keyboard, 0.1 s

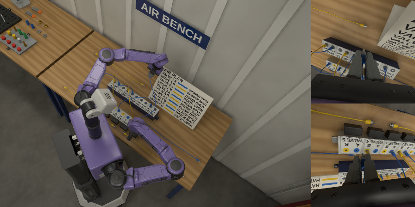R 19 1503 647, -7 92 39, -97 -16 20, 13. L 118 1412 995, -24 97 10, 83 25 -49, 13. Base. Camera 1657, 9 87 48, 99 -11 0

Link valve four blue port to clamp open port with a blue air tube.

R> a7 f4 w7 i1 e1 l2 x13 L> a19 f11 w4 k4 x13
